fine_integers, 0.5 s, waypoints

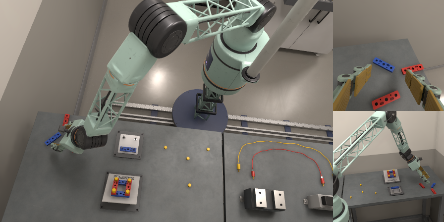R 836 556 83, 58 -21 -78, -34 -94 0, 92. Base. Camera 443 903 1226, -7 -43 -90, -99 -8 12
83554,55557,8266,28240,-4944,9808,9194,0,0,0

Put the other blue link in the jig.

89145,55384,6543,26158,-9250,9231,9193,1,2,0
